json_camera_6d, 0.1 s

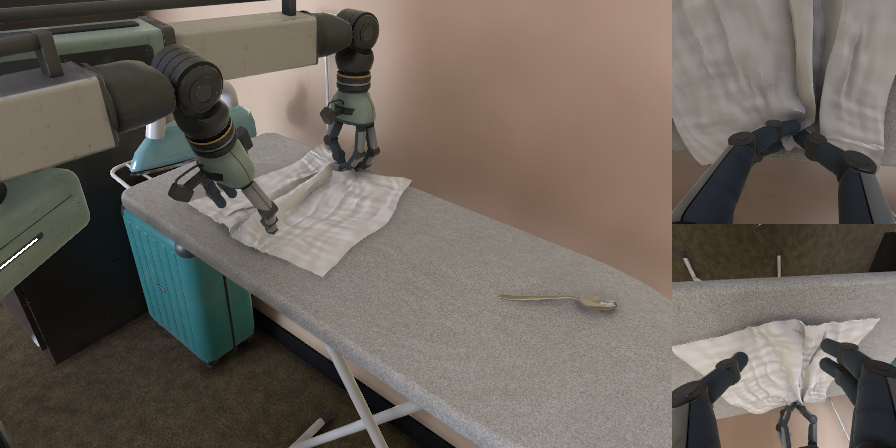R -132 -21 751, 12 55 82, -77 -47 43, 79, tips 0 -49 146, 12 48 147, -12 48 147. L 27 -110 959, -2 86 51, -76 -35 55, 1, tips 0 18 143, 12 9 141, -12 -9 141. Camera 1338, 0 -83 -56
{"right": {"position": [-0.132, -0.021, 0.751], "rotation": [-0.629, 0.685, -0.366, -0.767, -0.473, 0.433], "gripper": 0.079, "thumb": [0.000, -0.049, 0.146], "index": [0.012, 0.048, 0.147], "middle": [-0.012, 0.048, 0.147]}, "left": {"position": [0.027, -0.110, 0.959], "rotation": [-0.651, 0.372, -0.662, -0.759, -0.346, 0.552], "gripper": 0.001, "thumb": [0.000, 0.018, 0.143], "index": [0.012, 0.009, 0.141], "middle": [-0.012, -0.009, 0.141]}}

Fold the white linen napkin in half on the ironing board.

{"right": {"position": [-0.132, -0.026, 0.748], "rotation": [-0.629, 0.685, -0.367, -0.767, -0.473, 0.433], "gripper": 0.080, "thumb": [0.000, -0.049, 0.145], "index": [0.012, 0.048, 0.146], "middle": [-0.012, 0.048, 0.147]}, "left": {"position": [0.027, -0.108, 0.959], "rotation": [-0.651, 0.372, -0.662, -0.758, -0.345, 0.553], "gripper": 0.000, "thumb": [0.000, 0.001, 0.135], "index": [0.012, 0.019, 0.136], "middle": [-0.012, -0.007, 0.141]}}
